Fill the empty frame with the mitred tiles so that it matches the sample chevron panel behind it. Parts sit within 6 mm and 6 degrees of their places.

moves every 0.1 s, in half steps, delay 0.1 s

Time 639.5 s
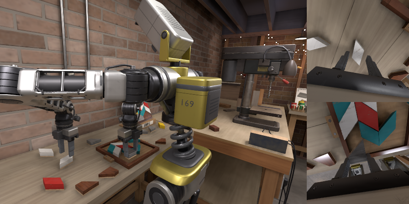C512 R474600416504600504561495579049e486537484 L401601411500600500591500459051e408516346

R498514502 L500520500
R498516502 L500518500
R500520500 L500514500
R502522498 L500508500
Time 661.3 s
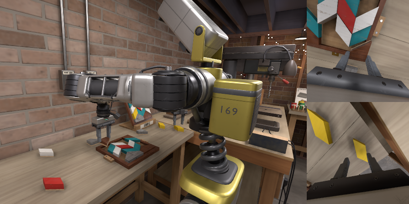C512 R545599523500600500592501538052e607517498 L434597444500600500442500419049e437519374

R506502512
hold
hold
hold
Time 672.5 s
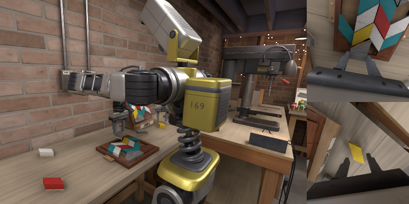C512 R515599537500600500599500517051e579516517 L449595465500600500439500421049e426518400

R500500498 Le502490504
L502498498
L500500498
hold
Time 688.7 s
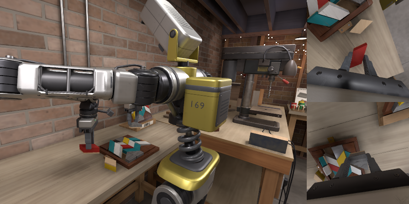C512 R473585483500600500561500579048e533511517 L436585407500600500513500401033e415511340

R591500572 L572498593500494500500
R589502573 L572500593502494500500e495498628
R589506575 L572502593502494498500
R583508569 L572502593
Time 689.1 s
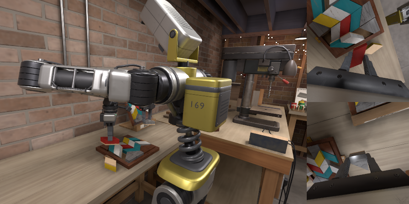C512 R490585497500600500561500579048e552510520 L450585425500600500517500401033e413511362

R570508557 L574504593500496500500
R552506542 L574506593502494500500
R533504525 L572508593502494500500
R517502513 L565518585
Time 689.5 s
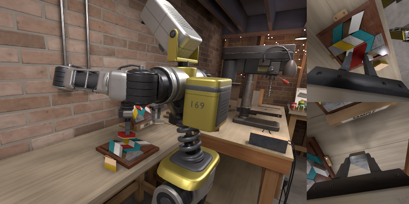C512 R505586509500600500561500579048e573512518 L468586448500600499521499402033e422514395

L555534572502498500500
L540540552502496500500
L523530533
L511516518
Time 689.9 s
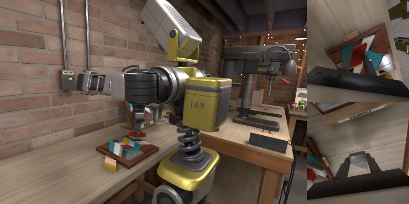C512 R505587509500600500561500579048e574512518 L478593460500600499524499403033e430519407

hold
hold
L498500500
hold
L494502504
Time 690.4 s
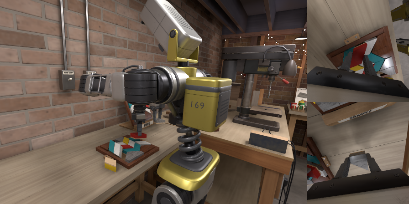C512 R505587509500600500561500579048e574512518 L478594461500600500523500403033e432521409

L486506509
L484512509
L490516504
L496516502
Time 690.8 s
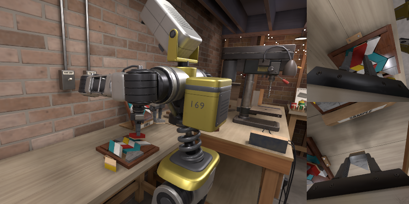C512 R505587509500600500561500579048e574512518 L476595462500600500523500403033e432521408

L498512500
L502506498
L506500496
L508500494
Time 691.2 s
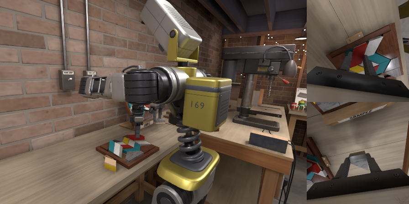C512 R505587509500600500561500579048e574512518 L476598462500600500523500403033e432523408

L510500492
L510500492
L508500494
L506500496
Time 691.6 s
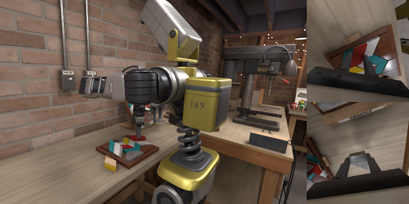C512 R505587509500600500561500579048e574512518 L478598461500600500523500403033e432523408

L504500496
hold
hold
hold
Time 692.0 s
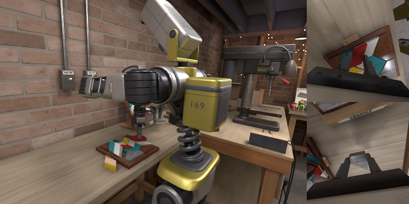C512 R505587509500600500561500579048e574512518 L479598460500600500523500403033e432523408

hold
hold
L498500500
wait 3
L500502500
L500504500
L498510498
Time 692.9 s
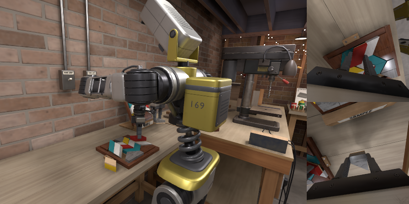C512 R505587509500600500561500579048e574512518 L478598460500600500523500403033e432523408

L498516498
L498520500
L500520502
L500514502
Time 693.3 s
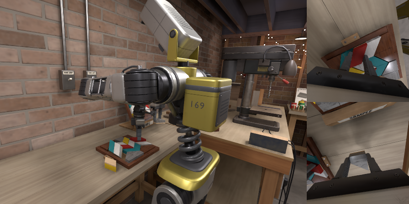C512 R505587509500600500561500579048e574512518 L478602460500600500523500403033e433525408

L500506502500500500510
L500502500500500500504
hold
hold
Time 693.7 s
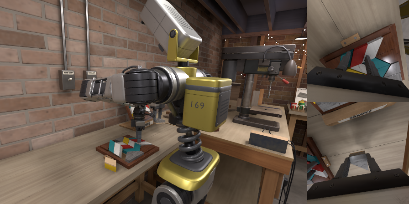C512 R505587509500600500561500579048e574512518 L478603460500600500523500403037e433526409

L498498500
L498488500e498484502
L500476500e496478500
L500464498
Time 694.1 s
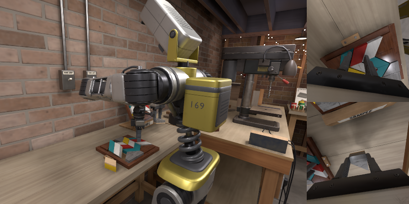C512 R505587509500600500561500579048e574512518 L478602460500600500523500403037e433524409

L496458492500494496510
L485462479496480490500
L474470461493464484500
L464476445493450474500
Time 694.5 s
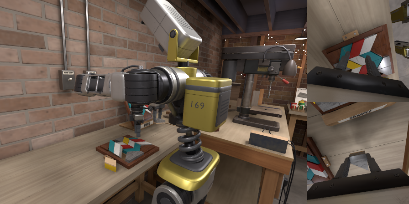C512 R505587509500600500561500579048e574512518 L476593457505600498534497406047e429520405

L455482436495440468500
L451484432497436466500
L451486432501436466500
L451490436507438468500
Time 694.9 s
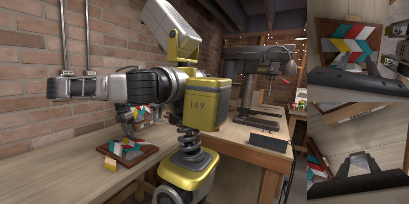C512 R505587509500600500561500579048e574512518 L464589441532595506573480435047e415523374

L449492438511440470500
L447494438515440471500
L446494440519442475500
L452498448517452479500
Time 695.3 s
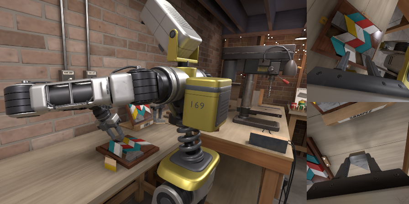C512 R505587509500600500561500579048e574512518 L454587429542586530588468466047e414525348

L460500460515462485500
L471500473512474492500
L483500485508484496500
L492500492
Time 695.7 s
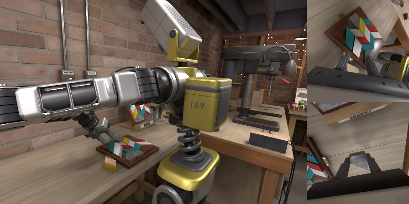C512 R505587509500600500561500579048e574512518 L447587421540577551591462486047e422525324

L498500498
hold
hold
L510522512500500498500
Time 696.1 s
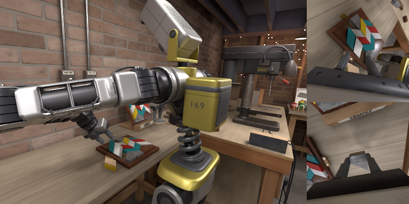C512 R505587509500600500561500579048e574512518 L446587420539577551591462487047e422525323

L523542525500500496500
L527550529500500496500e484522543
L525548527
L519536521500500498500
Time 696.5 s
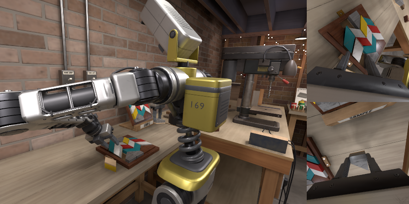C512 R505587509500600500561500579048e574513518 L451597426541576551591460486047e419530331

L513524516
L508516510
L508512508
L504508506
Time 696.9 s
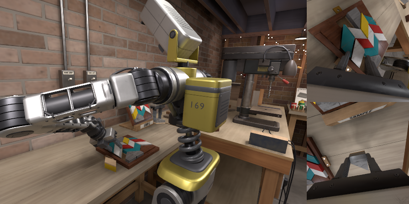C512 R505587509500600500561500579048e574513518 L454601429542575551590459486047e419532335

hold
L500502500
L500502500500500500482
L500500500
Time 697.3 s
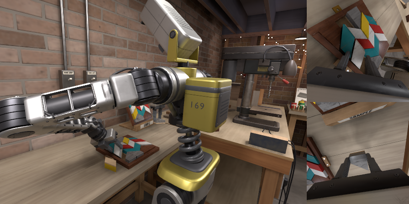C512 R505587509500600500561500579048e574513518 L454602429542575551590459486046e418533336

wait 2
L500498500500500500495
L500494500
L500490500
L500484500
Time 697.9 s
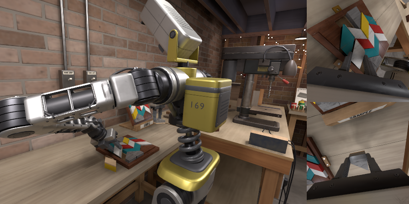C512 R505587509500600500561500579048e574513518 L454601429542575551590459486033e418532335

L500480500498500502500
L502480502488496508500
L502482502475490515500
L502484502469490519500
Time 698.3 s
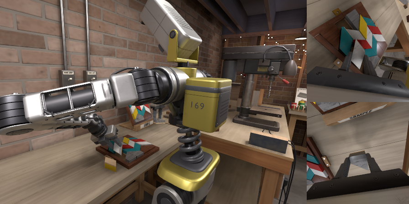C512 R505587509500600500561500579048e574513518 L454597429539578548591461489033e418530336

L500486502469490521500
L500484502469490521500
L502484502469492521500
L502484504469494521500e491474582
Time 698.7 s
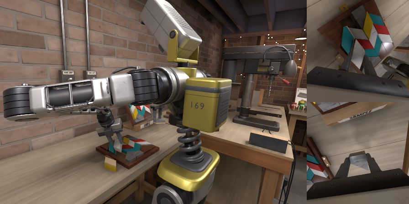C512 R505587509500600500561500579048e574513518 L454594430523593530597475504033e414527348

L502484504469496521500e495472584
L502484502469498521500e501472584
L502486500471498521500
L502490500482498513500
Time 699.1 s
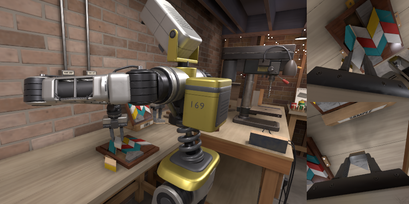C512 R505587509500600500561500579048e574512518 L455590430506600508599493511033e413521367

L500496500494500504500
L500500500
hold
hold
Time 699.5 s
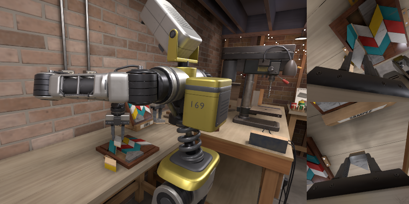C512 R505587509500600500561500579048e574512518 L455589430500600500599500512033e414519373

hold
L475498487500502498500
L447494474500504498500
L422494463500504500500
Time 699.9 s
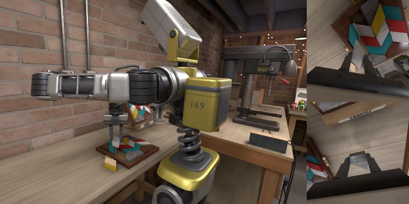C512 R505587509500600500561500579048e574512518 L449589428501600500599499511033e413518367

L408500456500506502500
L400522452500506500500
L404544454500506500500
L431544465
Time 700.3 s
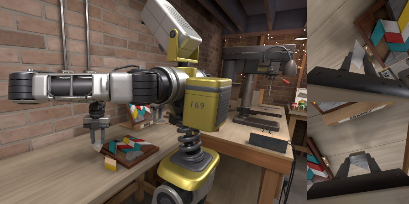C512 R505587509500600500561500579048e574512518 L428593418501600500600499506033e413519350

L459532480
L482532493500502502500
L496540498e500512508
L502538500e498508510
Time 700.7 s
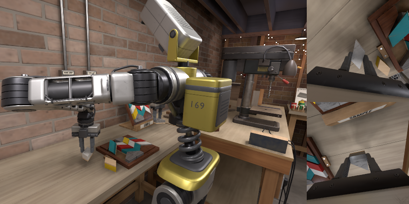C512 R505586509500600500561500579048e574512518 L423601415500600500600500505033e414522348

Re500498500 L502530500e500512508
L500518500e500508504
L500508502500500500514e500504502
Le500502500
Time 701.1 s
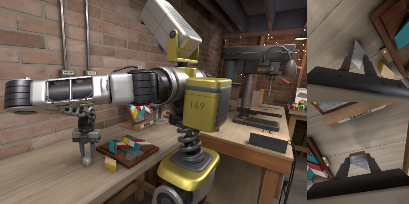C512 R505587509500600500561500579048e574512518 L423606415500600500600500505033e414523349

hold
hold
hold
hold
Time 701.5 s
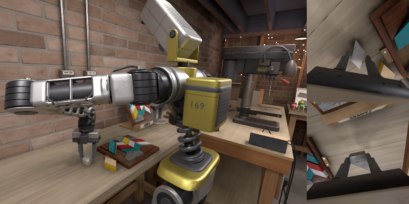C512 R505587509500600500561500579048e574512518 L423606415500600500600500505047e414523349

L500498500
L500486500
L500472500
L500458502
L504452506500502496500
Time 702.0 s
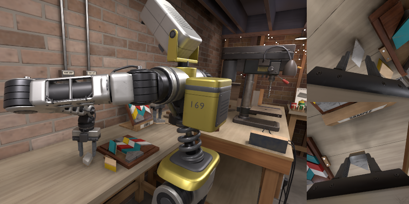C512 R505587509500600500561500579048e574512518 L423603415500600500600500505047e414522348

L513458520502504490500
L523468533501508482495
L532476551501512474500
L540482560499516470500
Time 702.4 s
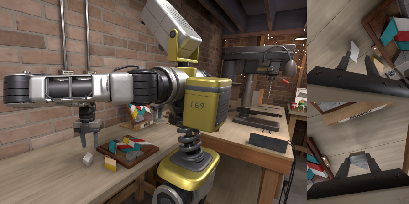C512 R505587509500600500561500579048e574512518 L427593420510599500599490500042e413520353

L543486564499516468500
L543490562499516468500
L538494555499514472500
L530496543497512478500
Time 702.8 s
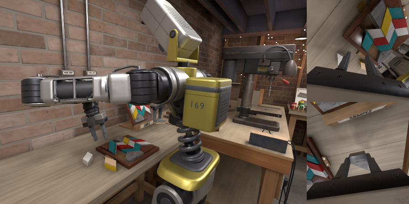C512 R505587509500600500561500579048e574512518 L436590434533594496594466489042e414524367

L519496529497508486500
L511498516500504492500
L504500506
hold
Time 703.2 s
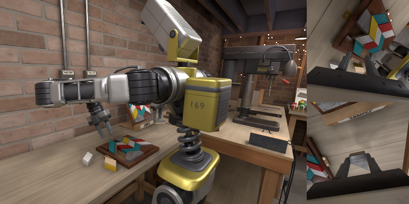C512 R505587509500600500561500579048e574512518 L440590440542590493589457484042e415525373

hold
hold
L506514500
L512528502e502506506
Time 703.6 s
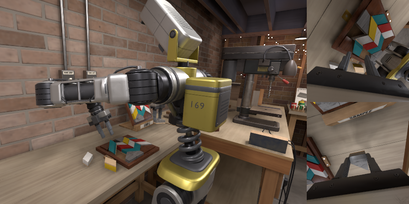C512 R505587509500600500561500579048e574512518 L440590440542591494589458484042e415525373

L514534501
L512530502502500500500
L512528500
L512524498
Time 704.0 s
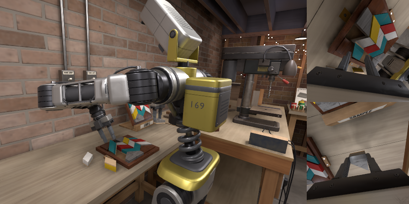C512 R505587509500600500561500579048e574512518 L443598440542590494589457484042e415528374

L510520500
L508516500
L504510498
L502504500
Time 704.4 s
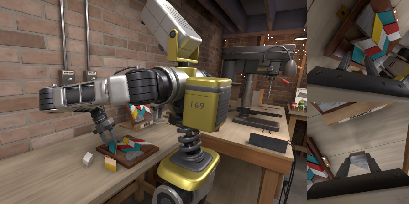C512 R505587509500600500561500579048e574512518 L445601440542590494589457484042e416530374

L500502500
L500500500500500500482
hold
hold
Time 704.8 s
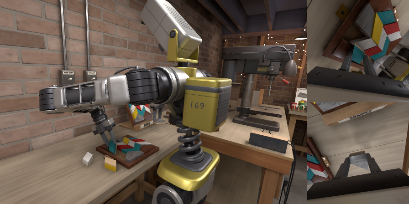C512 R505587509500600500561500579048e574512518 L445601440542590494589457484033e416530374

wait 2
L500496500
L500490500
L500482500
L500478500
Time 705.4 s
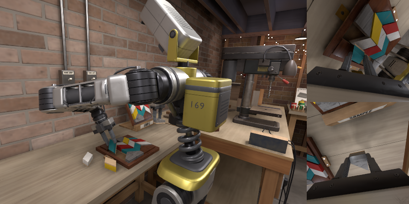C512 R505587509500600500561500579048e574512518 L445599440542591494589458484033e416529374

L500476500
L500472500
L500470500
L500472500
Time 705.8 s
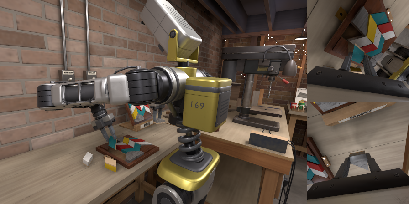C512 R505587509500600500561500579048e574512518 L445593440542591494589458484033e415527373

L500482500
hold
hold
hold
L488500490494498502500
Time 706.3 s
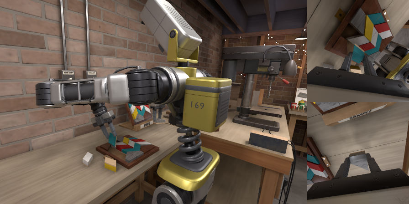C512 R505587509500600500561500579048e574512518 L445591440542590494589457484033e415526373

L475500481488498508500
L461500474486500513500
L447500466483500517500
L428500453477500523500
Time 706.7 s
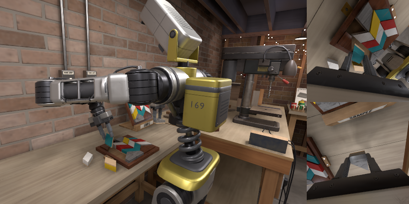C512 R505587509500600500561500579048e574512518 L438591435536592487592463488033e414523372

L414502441473500527500
L407504438471502527500
L407508438471504527500e500480502
Re500500500 L408510440471504527500
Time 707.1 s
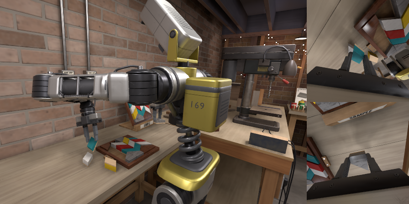C512 R505587509500600500561500579048e574512518 L422591424520593470597477493033e414520372

L410514440471506527500
L422522447473508523500
L436524459479506517500
L459522472484504511500
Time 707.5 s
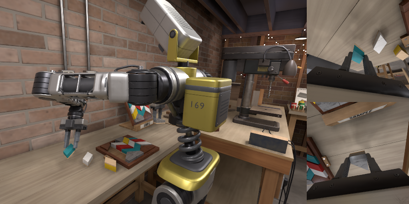C512 R505587509500600500561500579048e574512518 L403595411501587451600494492033e414519373

L475516485490504508500
L490526494
L498540498
L500540500
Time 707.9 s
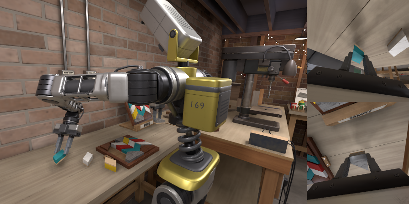C512 R505587509500600500561500579048e574512518 L396600407494582444600500490033e415522376

L500530500
L500516502
L500508500500500500514
hold
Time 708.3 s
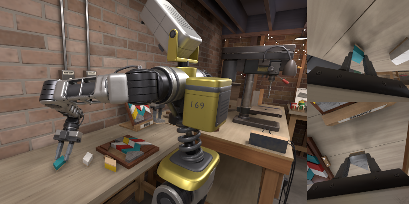C512 R505587509500600500561500579048e574512518 L396606407494582444600500490033e416526377

hold
hold
R498500498 L500498500
R490500490 L500486500
R477500481 L500470500e496476492
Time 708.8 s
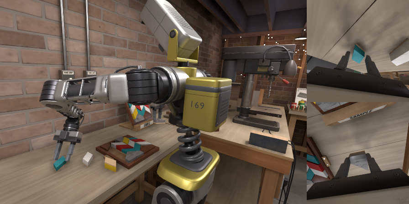C512 R505587509500600500561500579048e574512518 L396606407494582444600500490047e416526377

R463498469 L500456500502500500500e493464486
R450498460 L500452500504500498505
R434500447 L500462496514500497500
R419500435 L500480494524500497500
